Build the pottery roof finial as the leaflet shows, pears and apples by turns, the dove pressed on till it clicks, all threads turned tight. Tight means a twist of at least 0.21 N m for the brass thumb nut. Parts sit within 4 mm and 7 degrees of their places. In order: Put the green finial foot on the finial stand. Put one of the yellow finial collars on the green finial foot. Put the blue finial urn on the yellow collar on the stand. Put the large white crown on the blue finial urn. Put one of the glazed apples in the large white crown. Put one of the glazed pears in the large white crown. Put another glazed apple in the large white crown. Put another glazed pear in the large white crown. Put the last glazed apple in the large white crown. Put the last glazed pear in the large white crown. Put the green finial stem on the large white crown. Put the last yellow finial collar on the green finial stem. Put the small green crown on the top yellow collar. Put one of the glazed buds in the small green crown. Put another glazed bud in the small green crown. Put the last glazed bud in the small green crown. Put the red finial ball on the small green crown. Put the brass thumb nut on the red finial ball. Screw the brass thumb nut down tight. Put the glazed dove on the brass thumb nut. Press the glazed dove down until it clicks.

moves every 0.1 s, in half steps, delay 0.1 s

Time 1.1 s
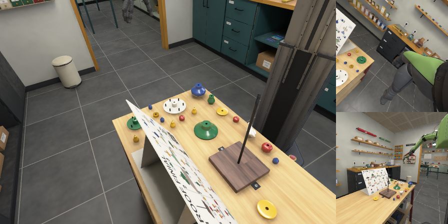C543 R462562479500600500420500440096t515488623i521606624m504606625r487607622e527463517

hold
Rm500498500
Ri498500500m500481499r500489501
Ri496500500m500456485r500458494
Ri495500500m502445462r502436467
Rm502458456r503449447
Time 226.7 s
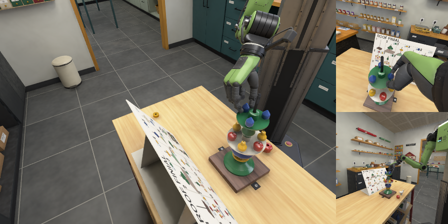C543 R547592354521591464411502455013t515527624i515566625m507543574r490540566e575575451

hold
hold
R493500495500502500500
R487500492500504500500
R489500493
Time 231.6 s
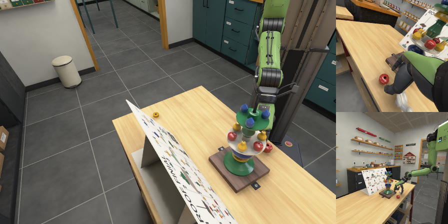C543 R578645364518598489449500414034t515513624i515581625m507543574r490540566e601578458

R507528495500498500500
R504522497
R502512498
hold
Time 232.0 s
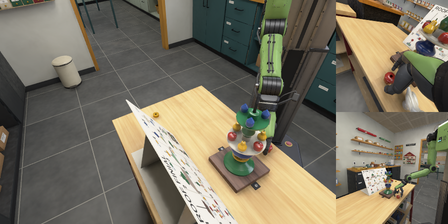C543 R580652362518598490450500413034t515513624i515581625m507543574r490540566e601578455

R502500500
hold
Rt500505500i500495500
Rt500506500
R502500500
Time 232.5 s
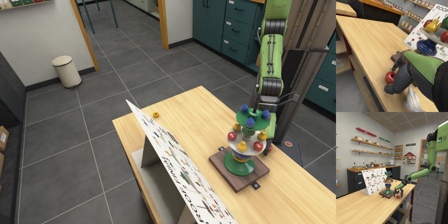C543 R581652362518598490450500413031t515515624i515578625m507543574r490540566e601578455

Rt500504500i500496500
Rt500503500i500496500
Rt500503500
Rt500504500i500497500
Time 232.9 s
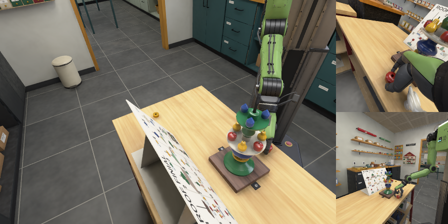C543 R581652362518598490450500413023t515520624i515573625m507543574r490540566e601578455

Rt500504500i500497500
Rt500504500
Rt500499500i500501500
R500498500t500506499i501495499r500500499
R500480500t501512497i502488498m500500497r500500497
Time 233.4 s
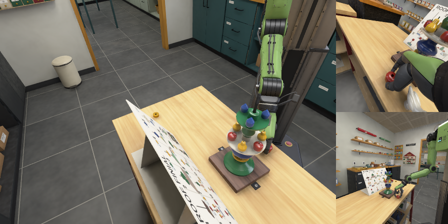C543 R581652362518598490450500413020t515522624i515572625m507543574r490540566e601578455

R500456500500498500500t501517496i502484497
R500430502498500500500m500500497r500500497
R496414503t501517496i501484496m500500497r500500497
R490402503500502500500m500500497
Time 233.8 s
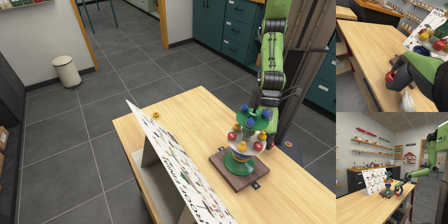C543 R581644362518598489451499413018t515524624i516570625m507543571r490540563e602578458

R484396502500504500500i502484496m500500497r500500497
R480396501500504500500m500500497r500501497
R477396497500506500500
R475396493500506500500m500500497r500501498
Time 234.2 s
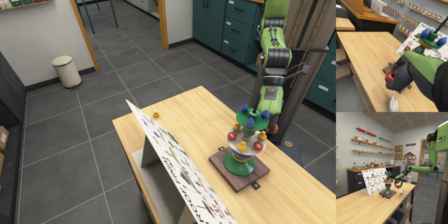C543 R578622363518598488449499414017t515524624i515570625m507543567r490540559e602578461

R475396492500506500500
R472396490502508500500m500501498r500501498
R470398486502510500500
R467398482500510500500
